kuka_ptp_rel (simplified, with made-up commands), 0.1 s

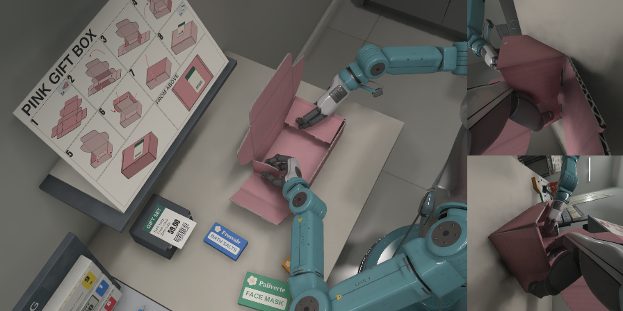R joints 31 33 -34 111 55 -48 -57, 523 -93 53, 58 14 -80, 6 97 21, 64, tips 15 9 124, 21 93 125, 4 84 126. L joints 59 46 -82 110 2 -30 -10, 551 105 32, 84 5 -53, -3 100 6, 0, tips 17 -39 122, 22 -51 124, 4 -51 123. Torso joints 239. Base. Camera 218 701 1377, 28 -39 -88, -87 -49 -7

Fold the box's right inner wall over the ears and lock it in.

R: PTP_REL {A1 0.62, A2 -0.29, A3 -0.80, A4 0.56, A5 -2.80, A6 -1.74, A7 0.92}
R: GRIP(59.2)
R: SET_thumb({thumb_x 0.0, thumb_y 1.3, thumb_z 0.0})
R: SET_middle({middle_x 0.0, middle_y 1.3, middle_z -0.5})
